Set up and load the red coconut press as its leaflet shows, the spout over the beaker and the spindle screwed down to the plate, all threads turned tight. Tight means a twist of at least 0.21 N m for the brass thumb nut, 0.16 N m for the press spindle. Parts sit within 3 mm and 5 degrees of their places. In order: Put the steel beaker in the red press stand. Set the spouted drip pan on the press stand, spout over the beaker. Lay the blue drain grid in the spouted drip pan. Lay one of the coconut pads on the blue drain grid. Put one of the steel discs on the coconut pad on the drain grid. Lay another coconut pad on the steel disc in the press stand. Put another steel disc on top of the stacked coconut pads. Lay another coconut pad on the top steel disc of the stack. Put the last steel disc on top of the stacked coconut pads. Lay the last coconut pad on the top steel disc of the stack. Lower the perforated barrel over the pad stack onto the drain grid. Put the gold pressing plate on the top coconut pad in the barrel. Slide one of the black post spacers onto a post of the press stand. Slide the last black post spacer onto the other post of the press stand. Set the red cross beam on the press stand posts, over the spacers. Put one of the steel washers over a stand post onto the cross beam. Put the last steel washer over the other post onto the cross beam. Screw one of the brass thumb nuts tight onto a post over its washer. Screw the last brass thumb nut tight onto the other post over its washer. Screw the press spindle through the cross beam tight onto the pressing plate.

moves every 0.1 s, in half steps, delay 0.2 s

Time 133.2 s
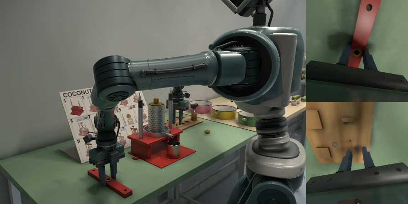C513 R532613593500600499586500449027e599524598 L462619456499600501571500570032e480521395

hold
L506484498
L516466499
L542446502500506500500
Re502500500 L568430507500516500500e507458478
L579416519500530500500
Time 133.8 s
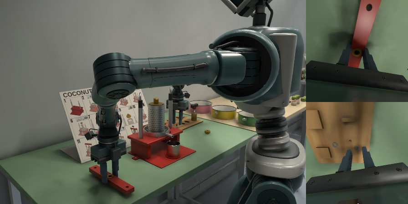C513 R532613593500600499586499449027e599524598 L465615455499600501571500570032e480519394

L579408533500544500500
L572404545500556500500
L564404553500562498500
L559404561498568498500e494446552
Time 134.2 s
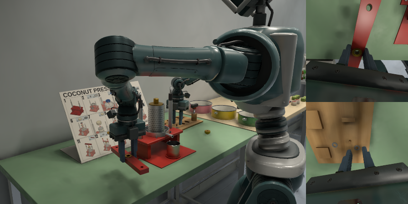C513 R532613593500600499586499449027e599524598 L481597460499600501587500550032e481510391

L555404566500570500500e495444560
L551406570500572500500e497452564
L547408574500572500500e501456570
L543412580500570500500e505458576
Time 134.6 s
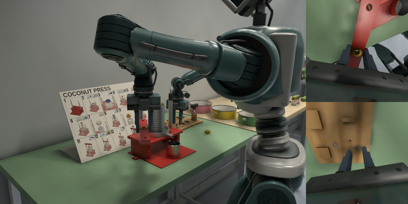C513 R532613593500600499586500449027e599524598 L494576473500600501600500501032e480500401

L537414584500566500500e509462580
L532416591500562500500e512468587
L528422597502554500500e516474591
L520434605502542500500e522480595
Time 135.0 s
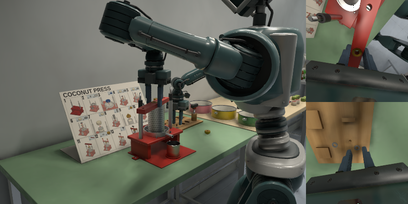C513 R532613593500600499586500449027e599524598 L503558491500600500588500452032e481491417

L509446608500530500500e528488599
L497466608500516500500e530500597
L488488598e528510585
L487510566e518514553
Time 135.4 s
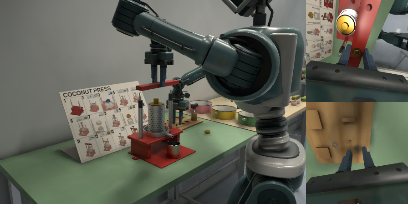C513 R532613593500600499586500449027e599524598 L507545513500600500571500429032e486486437

R500500500 L491522532e507514526
L494516510e500510508
Le500502500
hold
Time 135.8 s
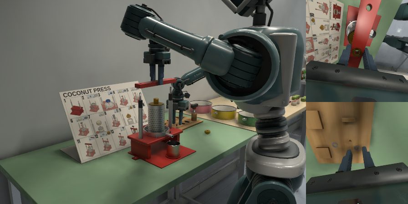C513 R532613593500600499586500449027e599524598 L505547525500600500570500429032e490489450

hold
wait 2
L500508500
L500516500
L500520498
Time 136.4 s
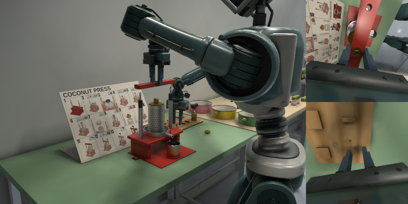C513 R532613593500600499586500449027e599524598 L504547525500600501570500429032e490489451

L500520500
L500520500
L500520500
L500516500
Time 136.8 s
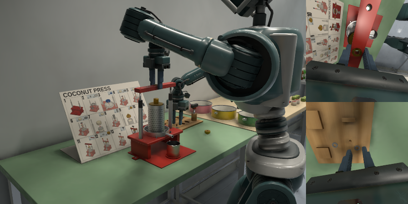C513 R532613593500600499586500449027e599524598 L504551525500600501570500429032e489491451

L500514500
hold
hold
hold
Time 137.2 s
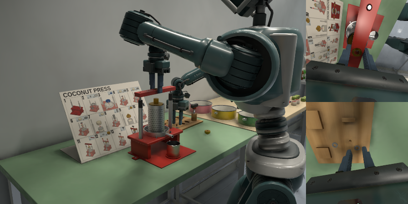C513 R532613593500600499586500449027e599524598 L504555525500600501570500429032e489493451

L500504500
L500510500
L500514498
L500512500
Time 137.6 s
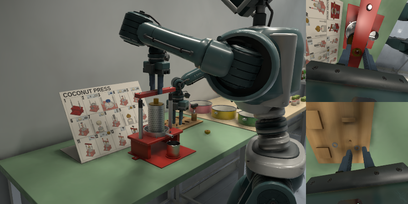C513 R532613593500600499586500449027e599524598 L504557525500600501570500429032e489493451

L500506500
hold
hold
L500502500500500500510
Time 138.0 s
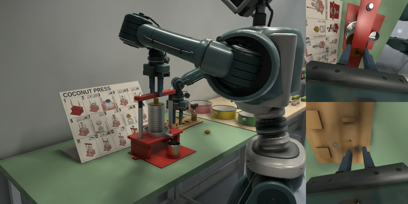C513 R532613593500600499586500449027e599524598 L504559525500600501570500429032e488495451

L500502500500500500509
hold
hold
L500490498
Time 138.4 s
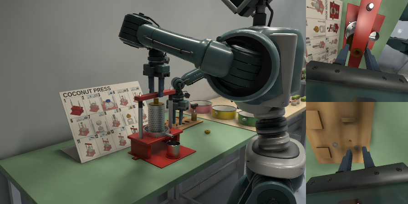C513 R532613593500600499586500449027e599524598 L504559525500600501570500429041e488495451

L500474498
L493458482
L480450453
L467450423500500500503
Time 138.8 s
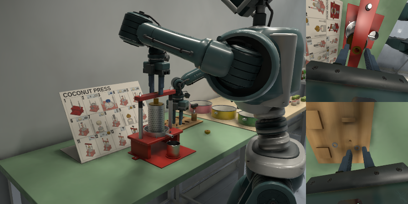C513 R532613593500600499586500449027e599524598 L504555525500600501570500429041e488494451

L458458400
L451464386500500500509e479482383
L449472380e485488375
L451480380498500500507e493498378
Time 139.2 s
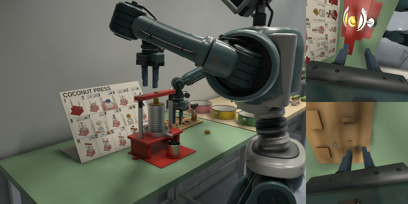C513 R532613593500600499586500449027e599524598 L497545507500600501570501429048e484489435

L449484378e501508378
L449488378498502500507e509518378
L449494378e519522381
L449500378498500500505e527526387
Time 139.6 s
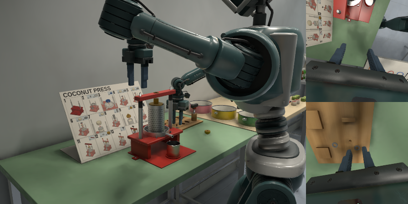C513 R532613593500600499586500449027e599524598 L486541481499600501570501429061e483488408

L447504378e533532393
L449512380e538536400
L453520388
L462524410
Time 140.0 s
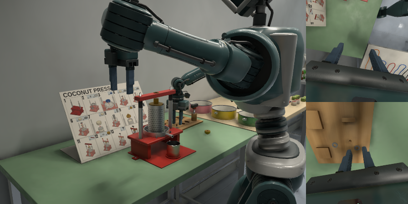C513 R532613593500600499586500449027e599524598 L474541455499600501570501429069e488494384

L474528443
L487522473
L496510492
L500502498500500500500
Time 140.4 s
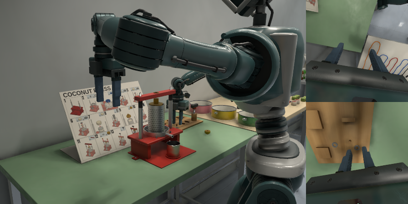C513 R532613593500600499586500449027e599524598 L467546439499600501570501429069e495501369

L500500500
hold
R500506500
R500516500
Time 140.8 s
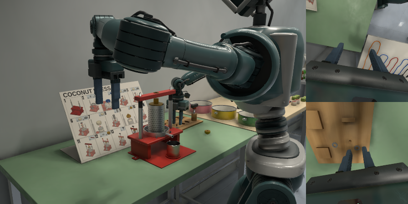C513 R532613593500600499586500449027e599524598 L467547438499600501570501429069e496502368

R500522500
R500524500
R500520500
hold
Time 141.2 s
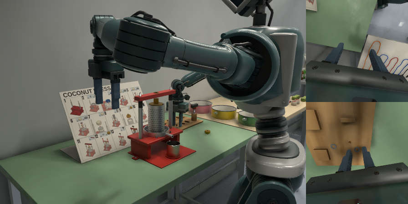C513 R532616593500600499586500449027e598525598 L467547438499600501570501429069e496502368

hold
R502502500
hold
R502502500500500500484
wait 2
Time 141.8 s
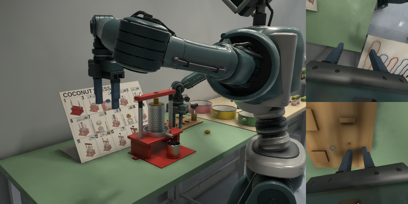C513 R532618593500600499586500449027e597526598 L467547438499600501570501429069e496502368

hold
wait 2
R498486500
R498466498
R494432494500498500500
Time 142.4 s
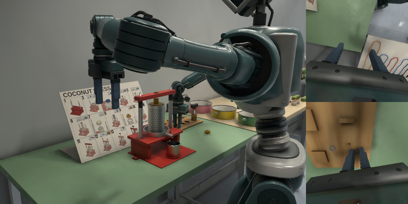C513 R532618593500600499586500449014e598526598 L467547438499600501570501429069e496502368

R491406486500494500500
R485392471500488500500e508466502
R478390457500482500500e496466502
R470396445500476500500e480470503
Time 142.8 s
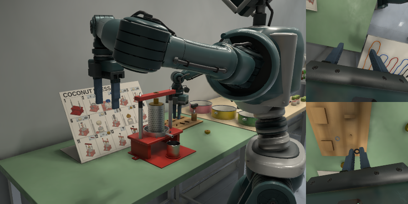C513 R531602591500600500588500452014e601522599 L467547438499600501570501429069e496502368

R467402435498474498500e468472499
R463408428498472498500e452472496
R459414422500468500500e440468491
R455422418500468500500
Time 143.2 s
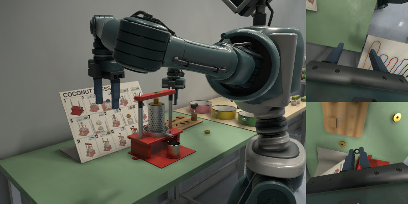C513 R525580578500600499595500468014e598516599 L467547438499600500570501429069e496502368

R454426414500468500500
R454432410498468500500
R452436406498468500500
R450442406500470500500
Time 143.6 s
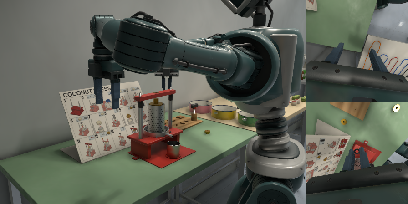C513 R515563560500600500600500492014e584509596 L467547438499600501570501429069e496502368

R448446402500470500500
R446454402500474500500
R446458400500478502500e417466436
R444464396498484502500
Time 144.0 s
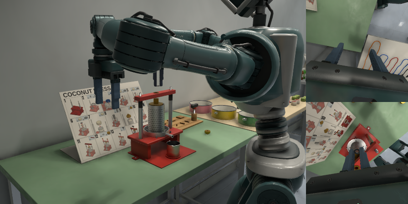C513 R505550540501600499599499515014e565502588 L467547438499600500570501429069e496502368

R446474398498490502500
R450490404
R456504416500498500500
R472518447
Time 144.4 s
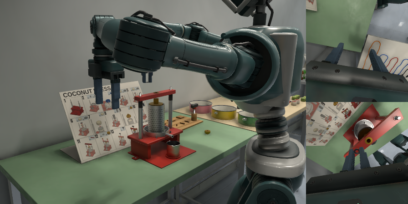C513 R493544518501600499597500526014e548496573 L467547438499600500570501429069e496502368

R487526475
R496520496
hold
hold
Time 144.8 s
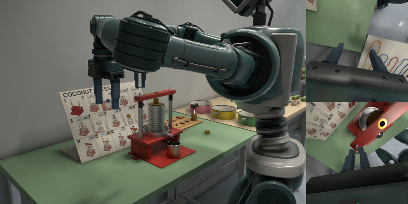C513 R488547508501600499597499526014e539497562 L467547438499600501570501429069e496502368

hold
R500504502
R500510502
R500514500
R500512500
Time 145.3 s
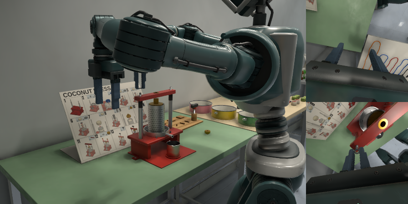C513 R488548508501600499597500526014e539498563 L467547438499600501570501429069e496502368

R500508500
hold
hold
hold
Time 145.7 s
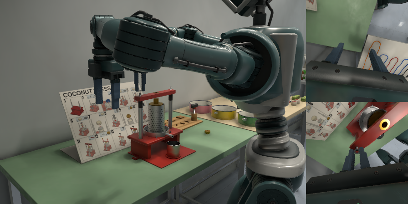C513 R488551508501600499597500526014e539499563 L467547438499600501570501429069e496502368

hold
R500502500
R500506500
R502508500
R502514500
R500518500
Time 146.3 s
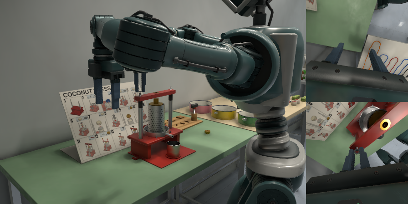C513 R488551508501600499597500526014e539499563 L467547438499600501570501429069e496502368

R500518500
R500514500
R500508500
hold
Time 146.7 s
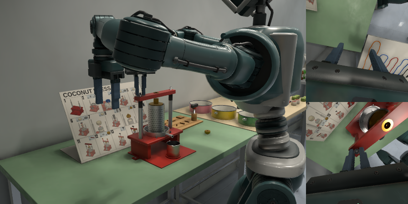C513 R488555508501600499597500526014e539501563 L467547438499600501570501429069e496502368

hold
R500500500500500500511
hold
hold
hold
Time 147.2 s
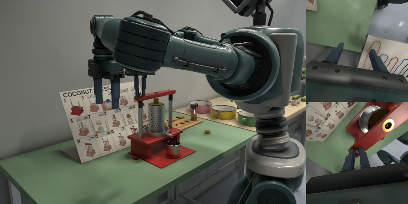C513 R488556508501600499597500526017e539501563 L467547438499600501570501429069e496502368

R500498500
R500484502
R502470506
R509462526
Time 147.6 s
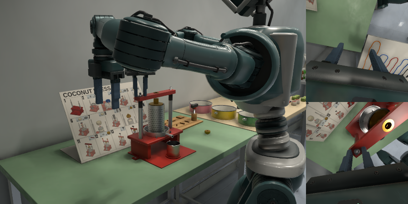C513 R488555508501600499597500526025e539501563 L467547438499600501570501429069e496502368

R520466553500498500500
R531486583500488500500
R536510602500478500500
R537532610500470500500
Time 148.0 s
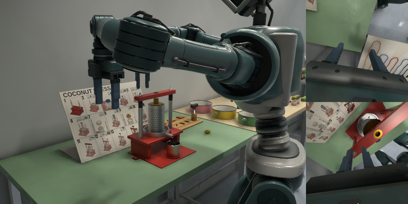C513 R491548516500600499596500527025e543498568 L467547438499600501570501429069e496502368

R538544606500466500500
R538554602500462500500
R536558602500458498500
R536562598500456498500
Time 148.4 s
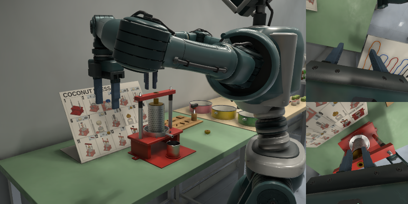C513 R499555539500600499588501548025e557503583 L467547438499600501570501429069e496502368

R534566596502454500500
R534568596502454500500e569526531
R534570596500454500500
R532570591500456500500
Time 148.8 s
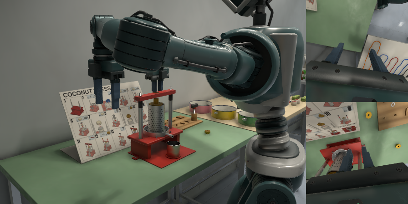C513 R506569560500600499567501574025e572511592 L467547438499600501570501429069e496502368

R532574589500460500500
R530574589500464500500
R530576589502468500500
R530578587502476500500
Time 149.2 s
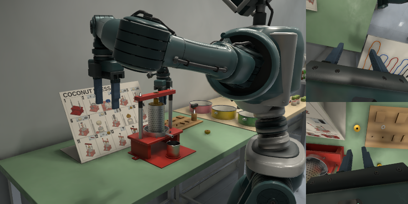C513 R513584579500600498542501591025e584517597 L467547438499600501570501429069e496502368

R531578583500484502500
R529578577500492502500
R523572565
R514556541
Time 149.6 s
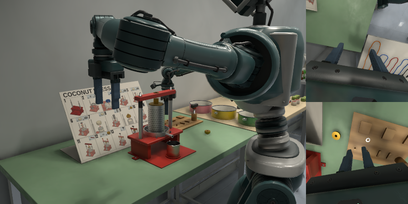C513 R520601598500600498527502596025e591523598 L467547438499600501570501429069e496502368

R505540516
R500520502
R500506500
hold
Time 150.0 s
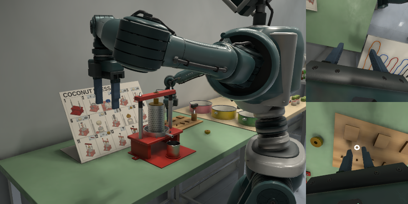C513 R523613606500600499527501596025e591527597 L467547438499600501570501429069e496502368

hold
R498510498
R498520498e486502499
R500526498
R500522502
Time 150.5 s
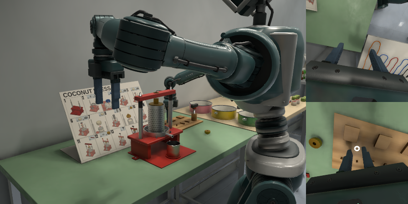C513 R522614605499600499527501596025e591528597 L467547438499600501570501429069e496502368

R502514500
R500506500
hold
hold
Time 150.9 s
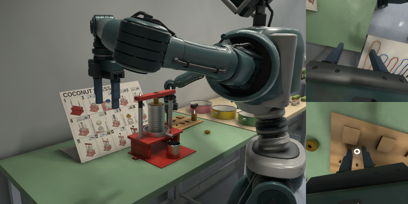C513 R522618605499600499527501596025e589529597 L467547438499600501570501429069e496502368

R500502500500498498486
hold
R500502500500500500500
hold
hold
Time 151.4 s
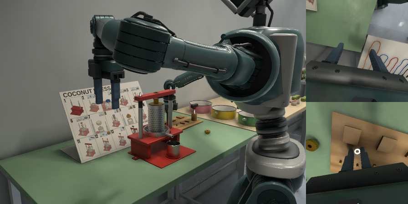C513 R522618605500600499526501596014e588529597 L467547438499600501570501429069e496502368

hold
R500488498
R500470492
R497444472500496500500
R496424450500490500500
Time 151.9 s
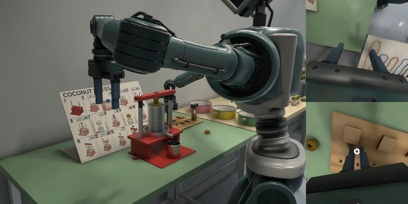C513 R523617605500600499527501596014e589529597 L467547438499600501570501429069e496502368

R495408436500482500500
R499404432500474500500
R497402430500466500500
R497404428498462498500
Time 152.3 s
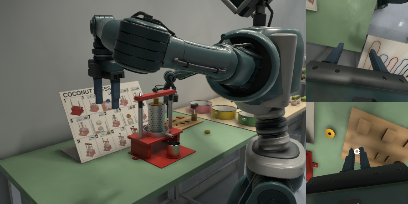C513 R522602596500600499519501598014e593523598 L467547438499600501570501429069e496502368

R497406426498460498500
R495406426500456500500e484464497
R495408426500458500500
R497408422498460500500
